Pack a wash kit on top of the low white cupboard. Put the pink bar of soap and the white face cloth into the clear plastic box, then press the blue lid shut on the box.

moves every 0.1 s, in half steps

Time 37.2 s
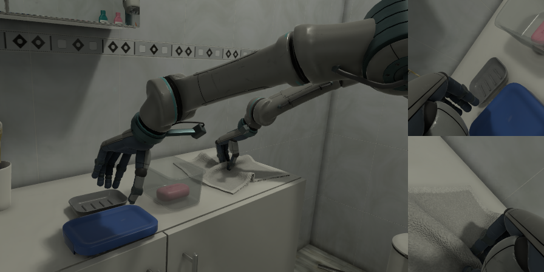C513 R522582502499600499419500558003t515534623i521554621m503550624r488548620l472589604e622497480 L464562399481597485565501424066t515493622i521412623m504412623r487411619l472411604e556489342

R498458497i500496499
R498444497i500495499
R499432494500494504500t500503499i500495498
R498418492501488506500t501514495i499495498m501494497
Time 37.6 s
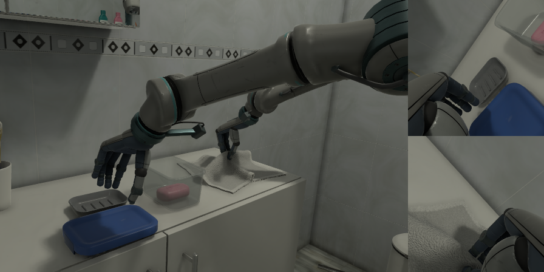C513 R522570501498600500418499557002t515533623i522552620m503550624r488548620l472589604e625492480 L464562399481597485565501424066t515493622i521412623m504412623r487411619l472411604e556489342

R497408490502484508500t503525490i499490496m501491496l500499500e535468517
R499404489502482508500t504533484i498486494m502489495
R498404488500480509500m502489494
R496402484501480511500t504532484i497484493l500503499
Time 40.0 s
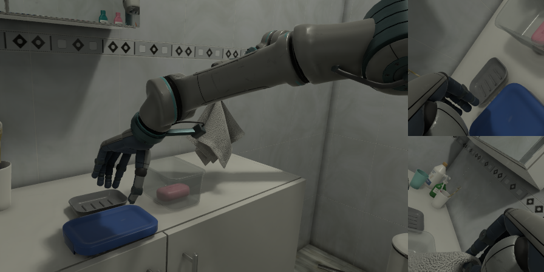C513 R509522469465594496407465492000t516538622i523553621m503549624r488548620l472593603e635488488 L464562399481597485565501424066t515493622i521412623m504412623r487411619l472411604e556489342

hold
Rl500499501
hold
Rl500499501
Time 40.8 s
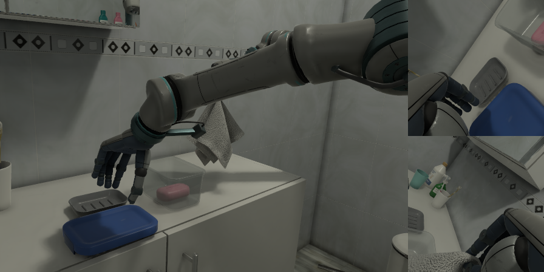C513 R509522469465594496407465492000t516538622i523553621m503549624r488548620l472590604e635488488 L464562399481597485565501424066t515493622i521412623m504412623r487411619l472411604e556489342

Rl500498500
hold
Rl501500500
Rl500505499
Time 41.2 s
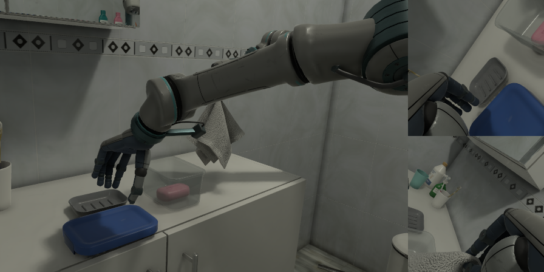C513 R509522469465594496407465492000t516538622i523553621m503549624r488548620l472588604e635488488 L464562399481597485565501424066t515493622i521412623m504412623r487411619l472411604e556489342

hold
Rl500501500
hold
hold
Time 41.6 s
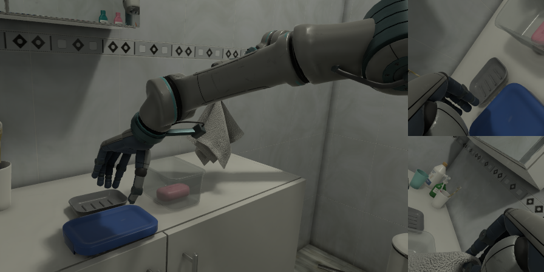C513 R509522469465594496407465492000t516538622i523553621m503549624r488548620l472591604e635488488 L464562399481597485565501424066t515493622i521412623m504412623r487411619l472411604e556489342

Rl500499501
Rl500499501
hold
Rl500499501
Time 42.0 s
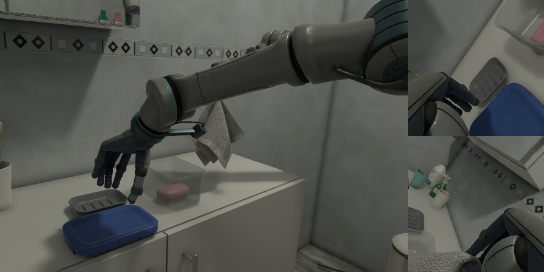C513 R509522469465594496407465492000t516538622i523553621m503549624r488548620l472589604e635488488 L464562399481597485565501424066t515493622i521412623m504412623r487411619l472411604e556489342

hold
Rl500498500
hold
Rl501500500
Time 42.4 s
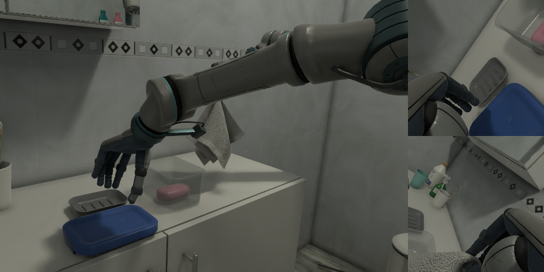C513 R509522469465594496407465492000t516538622i523553621m503549624r488548620l472587604e635488488 L464562399481597485565501424066t515493622i521412623m504412623r487411619l472411604e556489342

Rl500505499
hold
Rl500501500
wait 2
Rl500499501
hold
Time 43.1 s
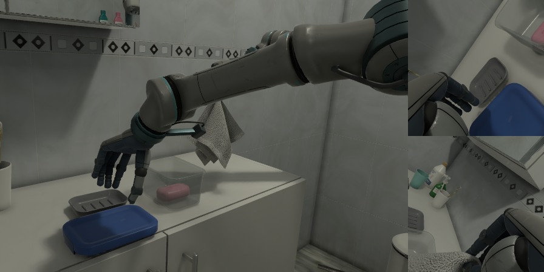C513 R509522469465594496407465492000t516538622i523553621m503549624r488548620l472590604e635488488 L464562399481597485565501424066t515493622i521412623m504412623r487411619l472411604e556489342

Rl500499501
hold
Rl500499501
hold
Rl500499500
Rl500499500e497512511
Re497528523
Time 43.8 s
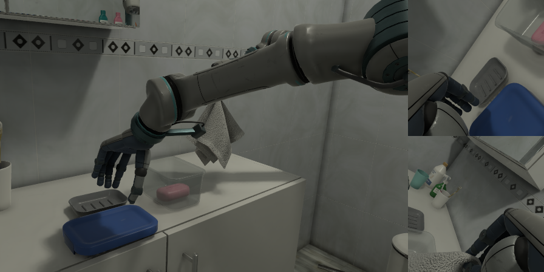C513 R509522469465594496407465492000t516538622i523553621m503549624r488548620l472587605e634489489 L464562399481597485565501424066t515493622i521412623m504412623r487411619l472411604e556489342

Rl500503499e494536526
R500502500l500504499e493538525
Re490542524
R499502498e489544520
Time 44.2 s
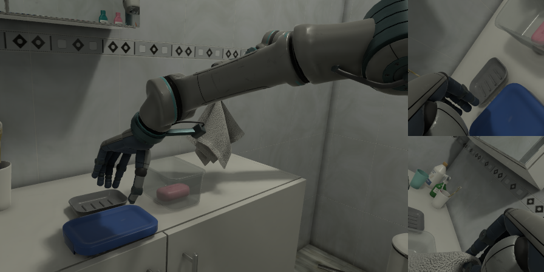C513 R509522469465594496407465492000t516538622i523553621m503549624r488548620l472591603e633497494 L464562399481597485565501424066t515493622i521412623m504412623r487411619l472411604e556489342

Re487546517
R497502499l500499500e486546512
R486502487500500504500e481532499
R468504472500500509500e474514483
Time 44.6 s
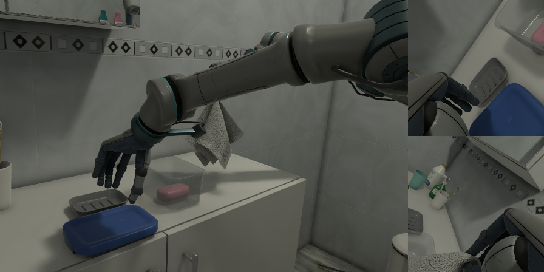C513 R507522468463593496408462492000t516538622i523553621m503549624r488548620l472590604e630506496 L464562399481597485565500424066t515493622i521412623m504412623r487411619l472411604e556489342

R452504456501502513500l500503499e466506469
R440506447500502516500l500504499
R436508444499502519500
R436508444499502519500l500501500
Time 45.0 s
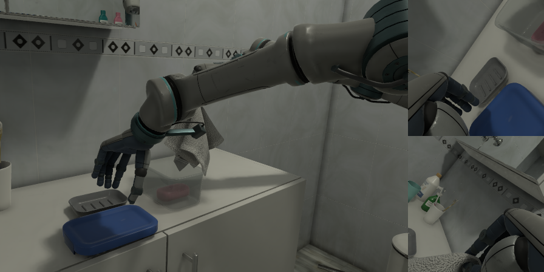C513 R494524456452588496412452493000t516538622i523553621m503549624r488548620l472594602e622508487 L464562399481597485565501424066t515493622i521412623m504412623r487411619l472411604e556489342

R435506442499502519500l500499500e458518439
R435506442499502519500e456522431
R437514446498502522500e461526430
R442524450499500523500l500503499
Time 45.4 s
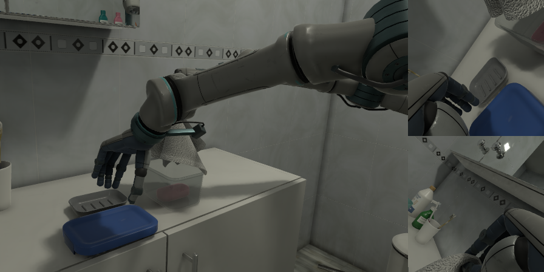C513 R480526444441580495420440495000t516539622i523553621m503550624r488548620l472593602e613512473 L464562399481597485565501424066t515493622i521412623m504412623r487411619l472411604e556489342

R455540461499498523500l500505498
R465554471499496523500
R477564483497494520500l500501500
R485566494499494514500
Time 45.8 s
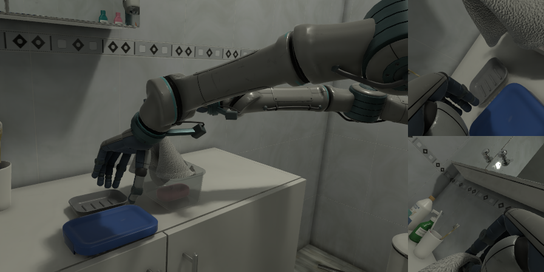C513 R473538439430571492430429493000t516539622i523554621m503550624r488548620l472597601e609521466 L464562399481597485565501424066t515493622i521412623m504412623r487411619l472411604e556489342

R499552519501498502500
R512534546501504486500l500499501
R522518563501508477500e512464530
R527514568502510471500l500499501e510474529
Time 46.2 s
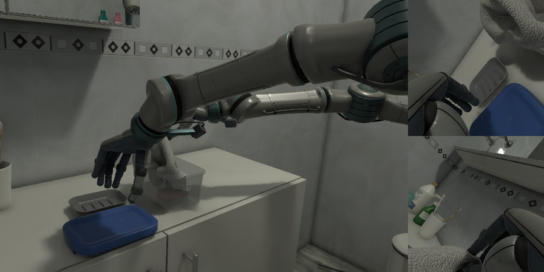C513 R476545449437578494422437496000t516539622i523553621m503550624r488548620l472596602e610521469 L464561399481597485565501424066t515493622i521412623m504412623r487411619l472411604e556489342

R526514566503510469500l500499501
R525516560501508469500
R519522542500510472500l500499501
R514528520501510477500
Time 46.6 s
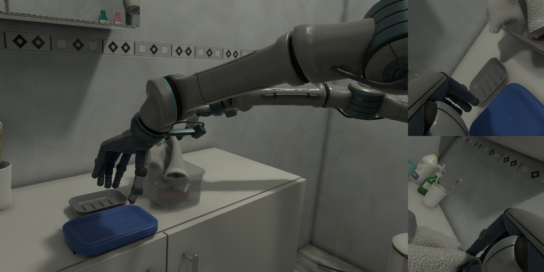C513 R481550460455589499411455501000t516539622i523553621m503550624r488548620l472594602e611520473 L464562399481597485565501424066t515493622i521412623m504412623r487411619l472411604e556489342

R504534486501508486500l500499501
R495536466500508496500
R493536456499506498500l500499501
R496534456501502497500
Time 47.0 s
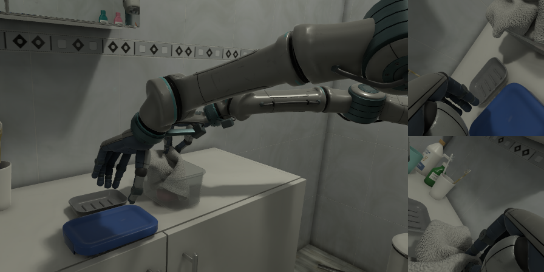C513 R481558453459591501409459505000t516538622i523553621m503550624r488548620l472593603e609521467 L464562399481597485565501424066t515493622i521412623m504412623r487411619l472411604e556489342

R502534462502500495500l500499501
R506532469501498493500
R509532472500496491500l500499501
R513532474500496491500
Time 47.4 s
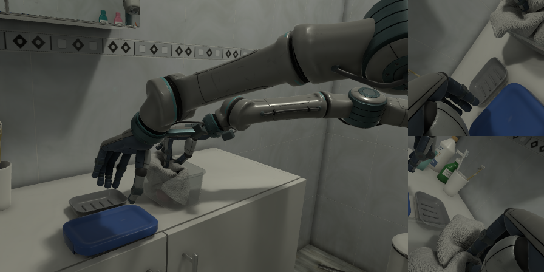C513 R482565446464593501407464503000t516538622i523553621m503550624r488548620l472592603e608524463 L464562399481597485565501424066t515493622i521412623m504412623r487411619l472411604e556489342

R513530474500496491500l500499501
R511526478499496494500
R507520484500496496500l500499501
hold
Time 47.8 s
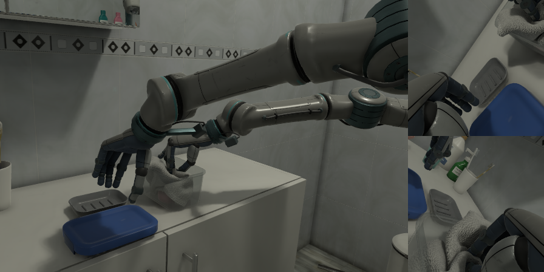C513 R485568443468595500405468501000t516539622i523553621m503549624r488548620l472591604e608524463 L465561399481597485565501424066t515493622i521412623m504412623r487411619l472411604e556489342

Rl500498501
R498510497499500498500
hold
Rl500498500
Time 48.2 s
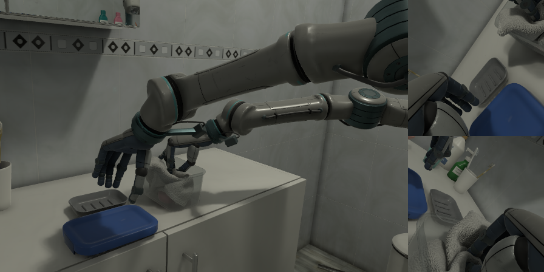C513 R485568443468595499405468502000t516539622i523553621m503549624r488548620l472589604e608524463 L465561399481597485565501424066t515493622i521412623m504412623r487411619l472411604e556489342

R501510497
R507506496500506496500t502519491i498492497m501499498r499508502l500499500
R516498496498514492500t500495499i499513502m500520502r498524503l500499501e502486508
R514496497t499475500i500528503m500533500r499536501l500500501
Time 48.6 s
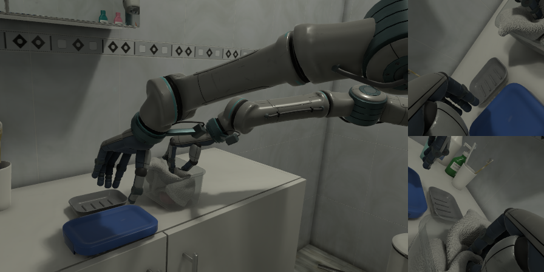C513 R487567442471596500405471507004t516540621i522559622m503559625r486562622l472587605e608522464 L464562399481597485565501424066t515493622i521412623m504412623r487411619l472411604e556489342

R506494499501504497500t499468501i499525502m501535500r500528498l500499501
Rt499465500i498527499m502523496r500515497
Rt500477498i497520497m502514495r501506498
Rt500485497i497516497m502507496
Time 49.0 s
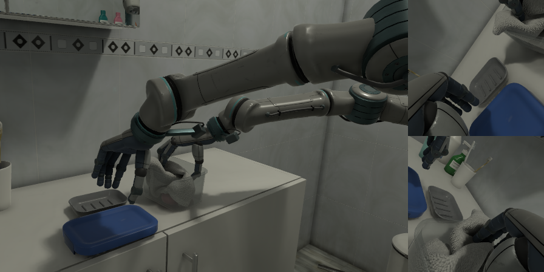C513 R487567442472596501404472508070t516505621i520589622m504590621r487585620l472586605e608521464 L464562399481597485565501424066t515493622i521412623m504412623r487411619l472411604e556489342

Rt499500500i500499500m500499500r501496500l501495501
Rt500518500i501486502m500492502
Rt501533497i501478501m499487501
Rt503538493i500477499m500487500
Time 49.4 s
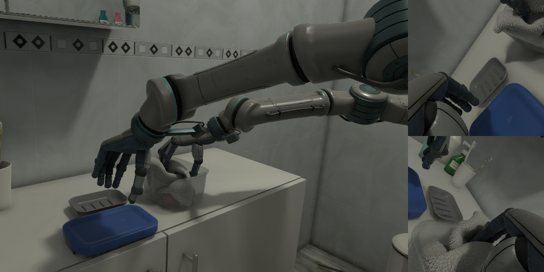C513 R487567442472596501404472508038t516524620i521575623m504582622r487580620l473582606e608521464 L464562399481597485565501424066t515493622i521412623m504412623r487411619l472411604e556489342

Rt502524494i500485498r500498500l500498501
Rt501509497i500492498m500493499r500494500l500495501
Rt499496502i500498500m500497500r500493500l500493501
Rt499492502i500500501r500493500l500494501
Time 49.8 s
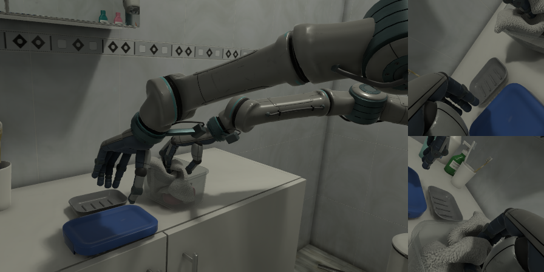C513 R487567442472596501404472508021t516535618i521567622m504575622r487574620l473576607e608521464 L464562399481597485565501424066t515493622i521412623m504412623r487411619l472411604e556489342

Rt499494502i500498500m500496500r500492499l500492501
Rt499496502i500498500m500495501r500492499l500492500
Rt500497502i500499500m500496501
Rt500497501r500496500l500496500
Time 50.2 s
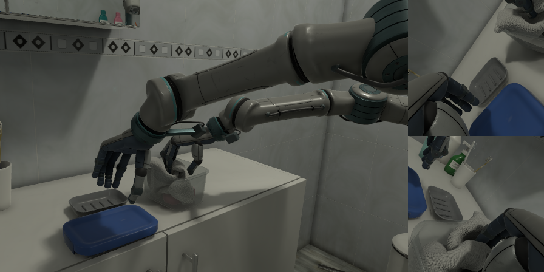C513 R487567442472596501404472508026t516527621i521566623m504570623r487565619l473567608e608521464 L464562399481597485565501424066t515493622i521412623m504412623r487411619l472411604e556489342

Rt500498501m500498500r500497500l500497500
Rr500497500
Rt500499500
Rt500499500l500499500
hold
R500494500t500499500i500501500m500501500r500501501l500501500 Lt500496500i500505500m500505500r500505500l500504501
R500476500t500493501i501508501m500507501r500510502l499509500
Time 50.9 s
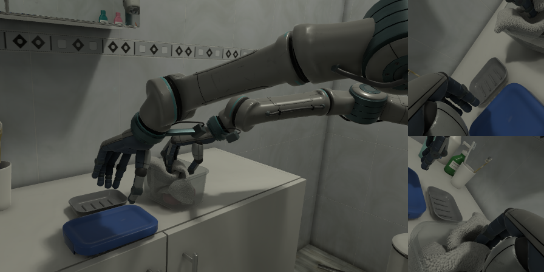C513 R487566442472596501404472508028t515525621i521567623m504570623r487564620l472565608e608521464 L464562399481597485565501424062t515491622i521415623m504414623r487413619l472413605e556489342

R500460500t500484501i501519501m500516501r500517501l499519498
R501450502t500481501i500522500m500517500r500521500l498521497 Lt500496500i500503500m500501500
R502444503t500486500m500514499l500516497 L499494503500504500500t500501500i501500500l500497499
R506432506r500512499l501509497 L499480510502510499500t500498500i500502500m500502500l500501500
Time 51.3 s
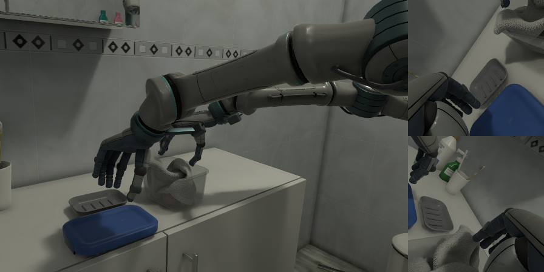C513 R488555443472596501404472508067t515506622i521589623m504588623r487585620l471587605e609517464 L464561400481597485563501423056t515488622i521418623m504417623r487416619l472413605e556490342

R516426512l501505498 L499466519506518499500t500501500i500499500m500501500
R536430514499500498500m500501500e525454544 L500454525508526498500l500501501
R557442520e538448568 L499446531508532498500m500499500
R579466522498502497500e555444581 L498450538509536500500l500500501
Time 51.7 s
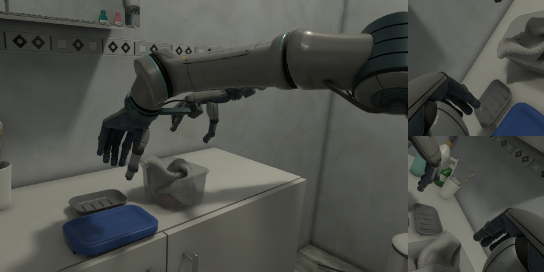C513 R497541446472596501404472508070t515505622i521590623m504590623r487590620l472591604e614506473 L464550406480598495546505411056t515488622i521417623m504417623r487416619l472414605e554495339

R594486525e568444583 L499462542511536499500
R598494523500502496500e571452572 L498474545510534497500
R598494523499502494500e572460563 L497484548510534497500
R598494523499502494500e573466555 L497492552508536498500
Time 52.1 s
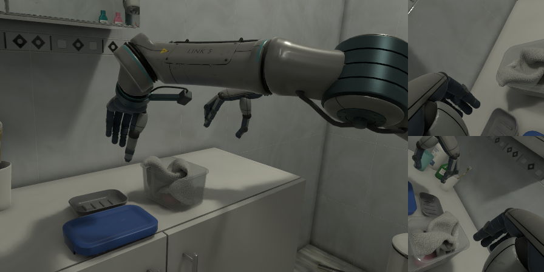C513 R518539451475597501404475510070t515505622i521590623m504590623r487591620l472591604e630495489 L464545417482598507521510403057t515488622i521417623m504417623r487416619l472415606e549501345

R597494521499502494500e574472550 L497498552508536498500
R592496521499502494500e570478543 L497500552509534500500
R581496516e564486535 L496502546509528500500
R562496513500500496500 L497502536508522498500
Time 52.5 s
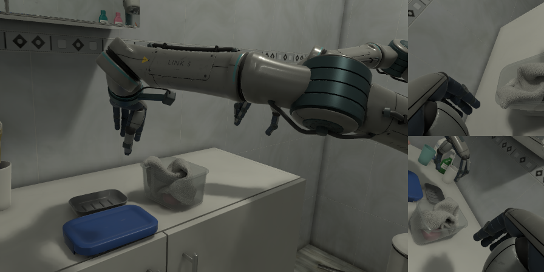C513 R537537455477597501403477511070t515505622i521590623m504590623r487591620l472591604e645490499 L463545428486598517498516401057t515488622i521417623m504417623r487416619l472415606e543506358

R539500508500500496500 L499502523503514498500
R515502503 L499502510502506499500
R504500500
hold
